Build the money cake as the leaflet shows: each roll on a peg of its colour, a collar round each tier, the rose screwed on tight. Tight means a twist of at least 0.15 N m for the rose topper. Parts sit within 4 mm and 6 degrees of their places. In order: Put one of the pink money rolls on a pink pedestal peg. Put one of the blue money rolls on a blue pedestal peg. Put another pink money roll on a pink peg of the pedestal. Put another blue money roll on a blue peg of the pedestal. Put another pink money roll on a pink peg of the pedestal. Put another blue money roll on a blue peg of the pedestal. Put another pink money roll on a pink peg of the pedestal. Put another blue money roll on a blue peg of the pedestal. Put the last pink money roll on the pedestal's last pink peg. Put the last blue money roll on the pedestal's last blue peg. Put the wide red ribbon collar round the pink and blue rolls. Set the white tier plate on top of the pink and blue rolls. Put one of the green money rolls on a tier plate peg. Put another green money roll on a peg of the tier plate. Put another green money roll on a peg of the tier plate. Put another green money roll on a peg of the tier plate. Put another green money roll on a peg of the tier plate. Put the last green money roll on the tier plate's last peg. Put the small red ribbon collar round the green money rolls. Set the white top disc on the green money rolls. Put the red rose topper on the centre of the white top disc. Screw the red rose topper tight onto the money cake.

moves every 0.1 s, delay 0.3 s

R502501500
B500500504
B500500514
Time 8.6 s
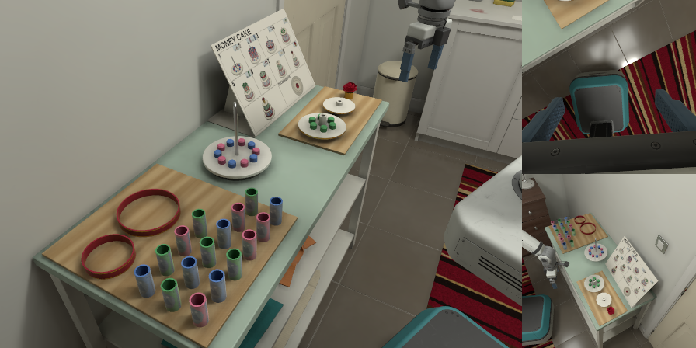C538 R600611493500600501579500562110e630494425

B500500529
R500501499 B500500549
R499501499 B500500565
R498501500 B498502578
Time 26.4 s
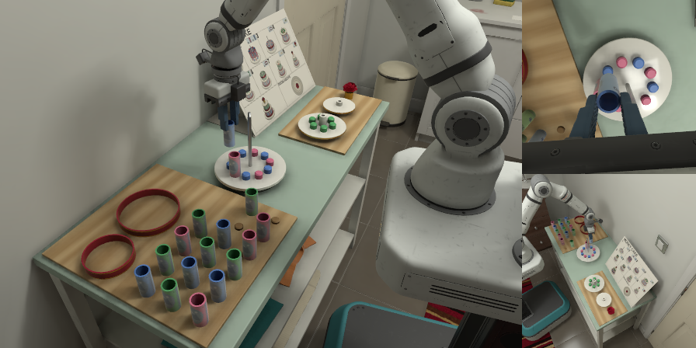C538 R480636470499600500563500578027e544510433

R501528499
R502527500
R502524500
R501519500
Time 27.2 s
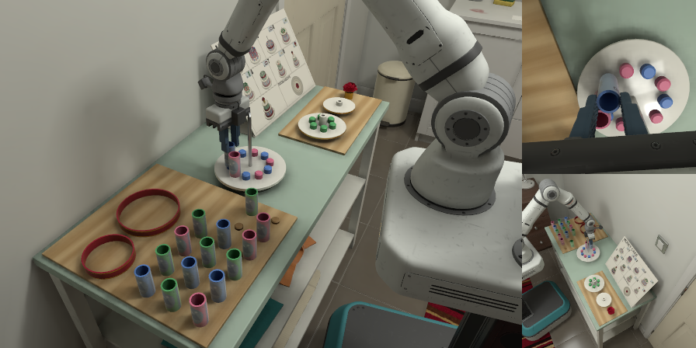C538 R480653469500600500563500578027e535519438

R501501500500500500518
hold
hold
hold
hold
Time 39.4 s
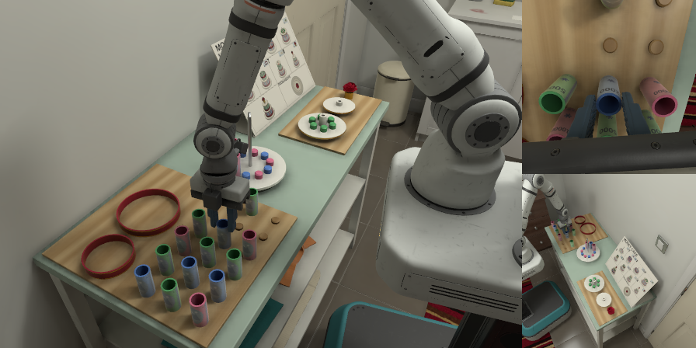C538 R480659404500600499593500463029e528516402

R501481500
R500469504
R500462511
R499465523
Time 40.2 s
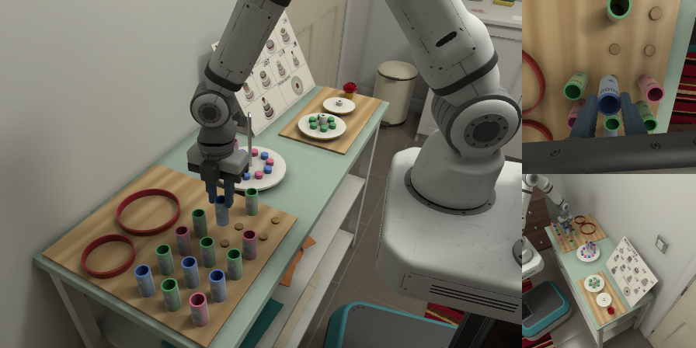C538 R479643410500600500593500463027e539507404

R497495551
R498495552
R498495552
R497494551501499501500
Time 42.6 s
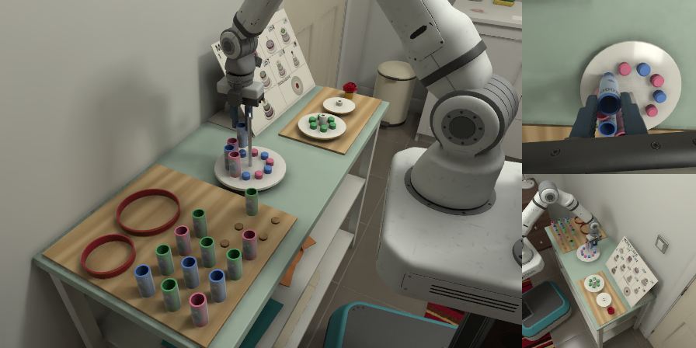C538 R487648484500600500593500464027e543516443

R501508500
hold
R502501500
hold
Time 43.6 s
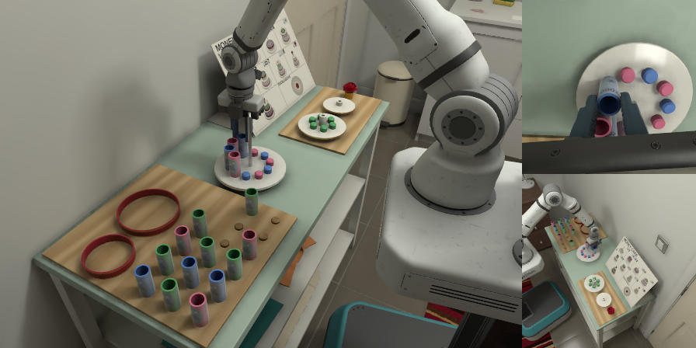C538 R487655484500600500593500464031e539521446

R501498500
R501486499
R500474499500498500500
R498472496500492500500
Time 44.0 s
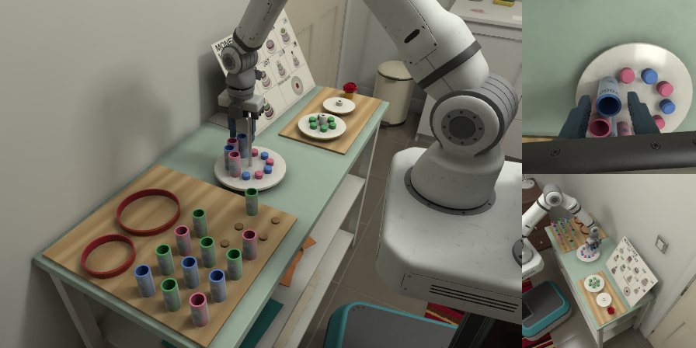C538 R487655484500600500593500464044e539521446

R495476493500485500500
R491483489499482500500
R488489485499481500500
R486496483500481500500
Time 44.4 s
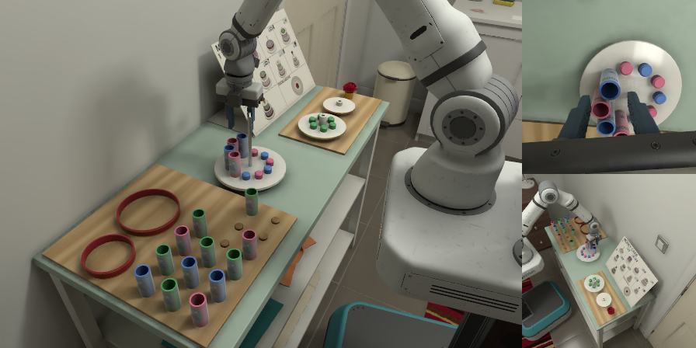C538 R486645483500600501596500471044e542516443

R486500481500482500500
R488502479500482500500
R492503477500481501500
R496503475500481501500
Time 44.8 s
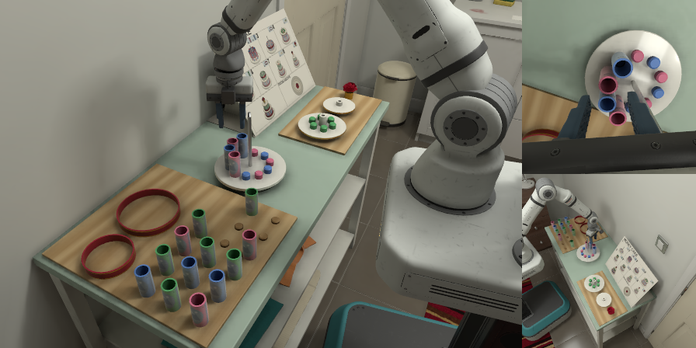C538 R480641476500600500600500499044e542514438

R499503475500482500500
R502503476500482500500
R504504475499481500500
R506503476499482500500
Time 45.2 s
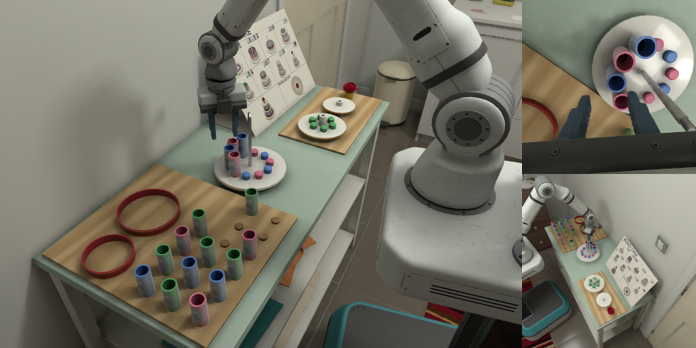C538 R477642466500600501596500527044e539514434

R507503476500482500500
R508503476500481500500
R508503475500481500500
R508503476500482500500
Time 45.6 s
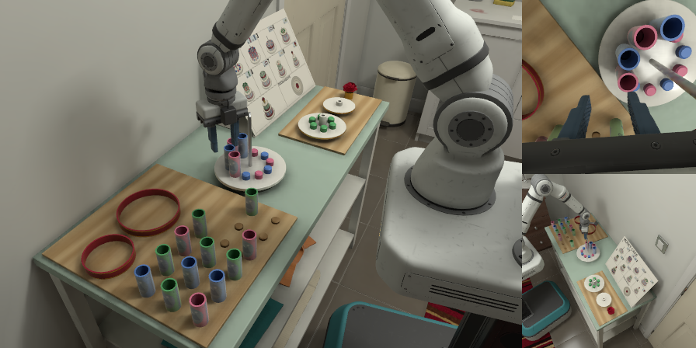C538 R478644456500600500585500553044e539512429

R508504476500482500500
R508504476499482500500
R507503476499482500500
R508503476500481500500
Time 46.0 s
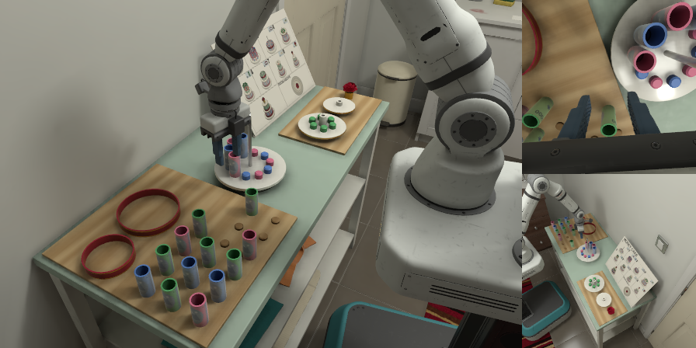C538 R481645445500600501567499574044e539510423

R508503476500481501500
R508503475500482501500
R508504476500482500500
R508504476500482499500
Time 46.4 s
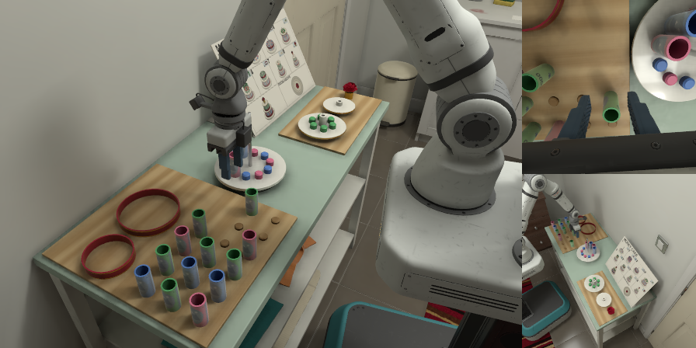C538 R484647435500600500543500590044e539508419

R507503476499481500500
R508503476499481500500
R508503476500482500500
R507504475500482500500
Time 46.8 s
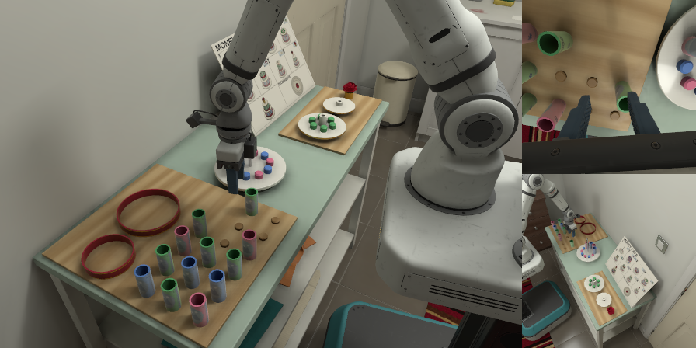C538 R487648425500600500517500599044e539507413

R508504475500481500500
R508503476500481500500
R508503476500482500500
R508504476500482500500
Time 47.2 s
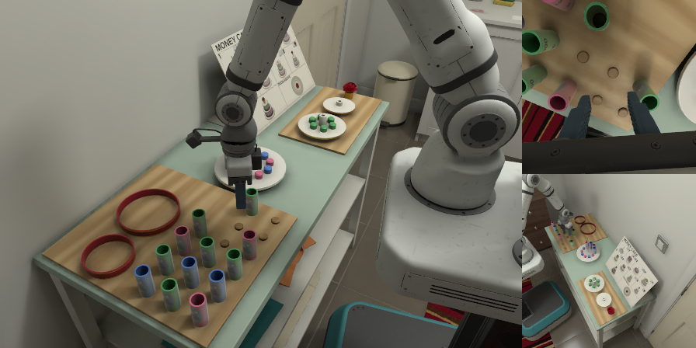C538 R490649414500600500489500599044e539507408

R508504476500483500500
R508503476500487500500
R507503478500491500500
R505502486
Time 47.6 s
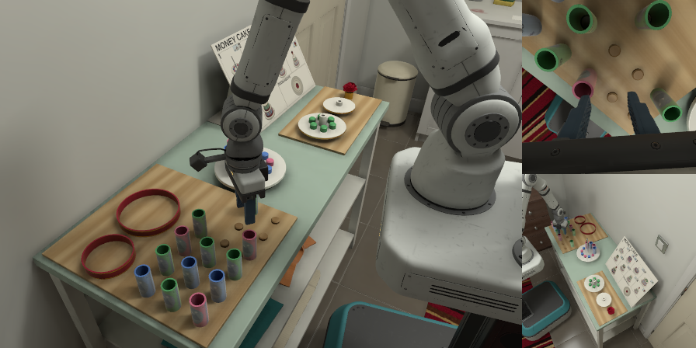C538 R493651404500600500462500592044e539506402

hold
hold
hold
R500510500
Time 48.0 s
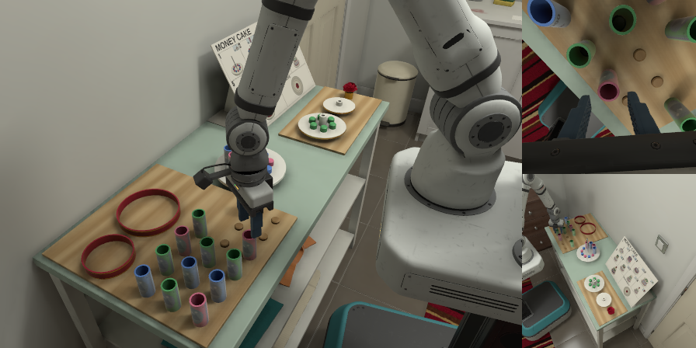C538 R495652396500600500452500587044e539507397

R500518500
R500520500
R501515499500499501500
R501509499
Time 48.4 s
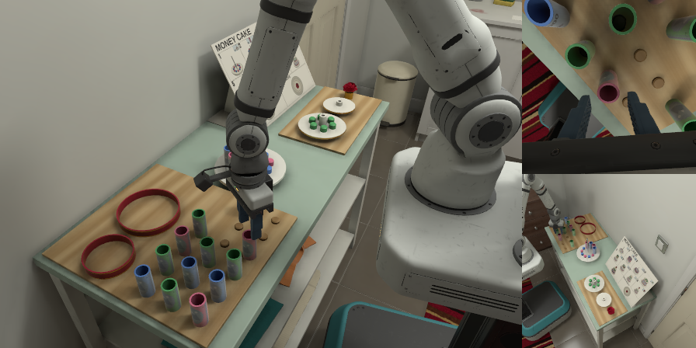C538 R494654397500600500452500588044e538508397

R501503500500500500500
hold
hold
R501501499500500500481
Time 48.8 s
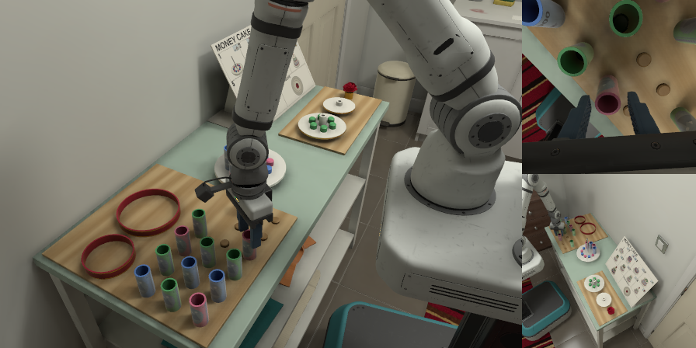C538 R494660397500600500451500587044e532512397

hold
hold
hold
hold
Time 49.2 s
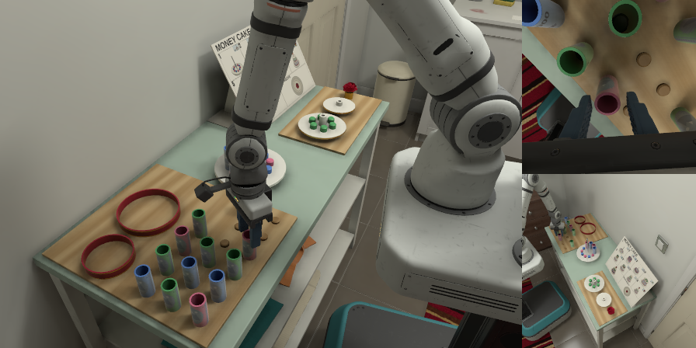C538 R494660397500600500451500587037e532512397

hold
R502498500
R502486500
R502472501
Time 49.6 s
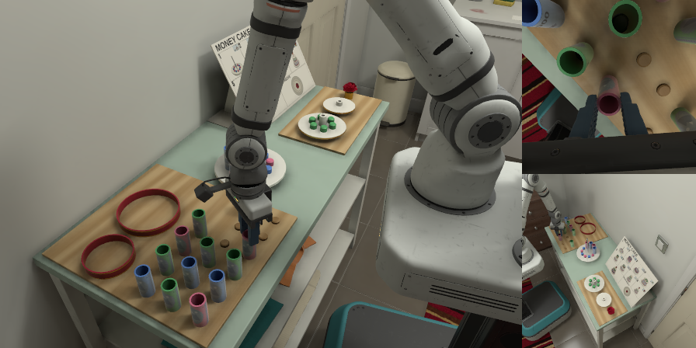C538 R494660397500600500451501587027e532512397

R504462510
R506461522
R510472537
R513486547
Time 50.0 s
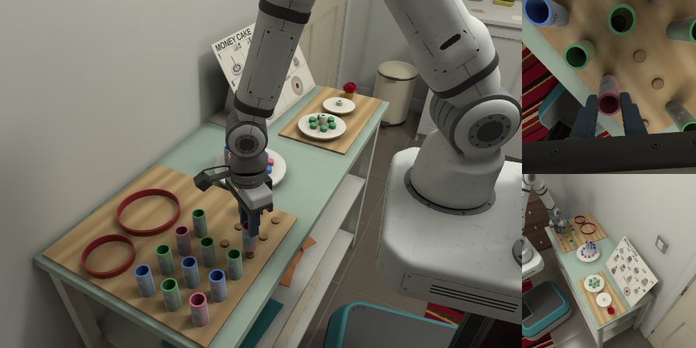C538 R494651397500600500451500587026e537508397

R513494553
R514497554
R515498554
R514498555
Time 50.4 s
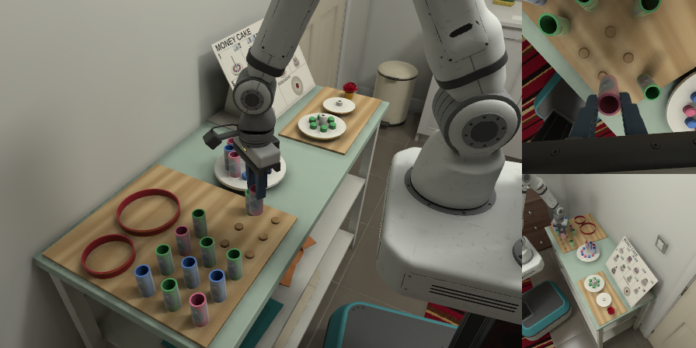C538 R498641415500600499451500587026e550500405

R514498555
R514498555
R513497555
R511498555
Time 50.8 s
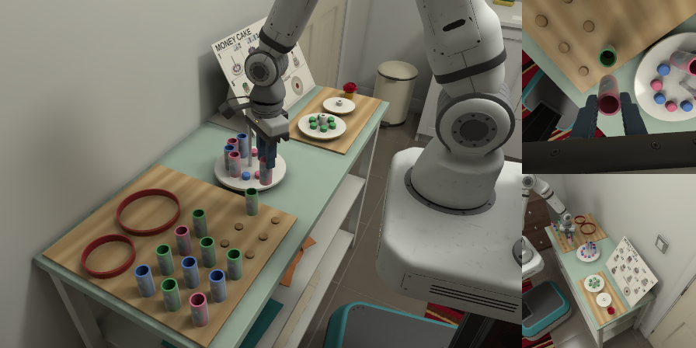C538 R504639438500600499451501587026e554499417

R504498556
R494498555500499501500
R483499548
R475499540501500500500
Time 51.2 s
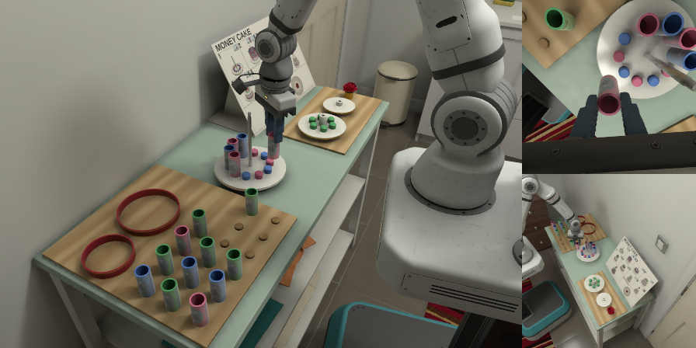C538 R508638462500600500451500587026e557500428

R475499529
R479500520
R489500511
hold
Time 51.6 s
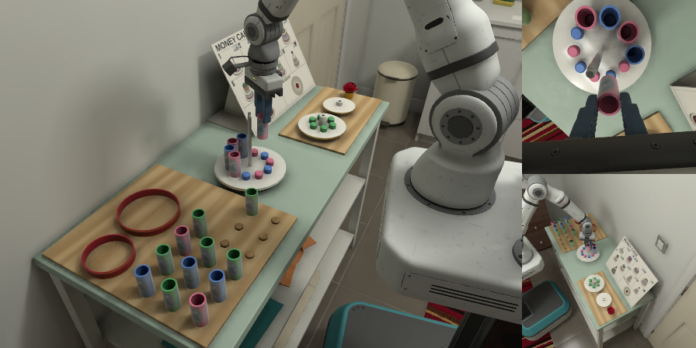C538 R500636481500600500451500587026e554506438

hold
hold
R501509500
R501518500
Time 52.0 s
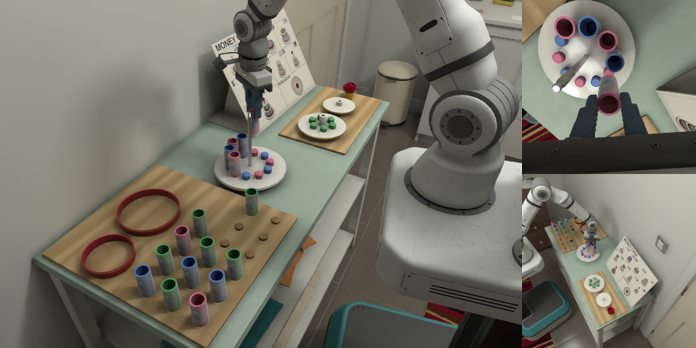C538 R495636485500600500451500587026e551509441

R501526500
R502528500
R502527499
R501524500
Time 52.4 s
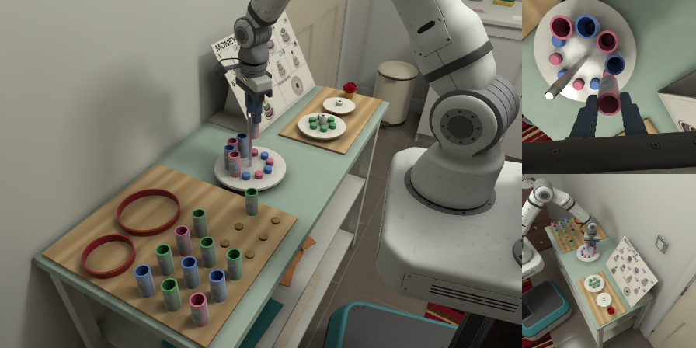C538 R495641485500600500451500587026e549511442

R501519500
R502514500
R502508500
hold
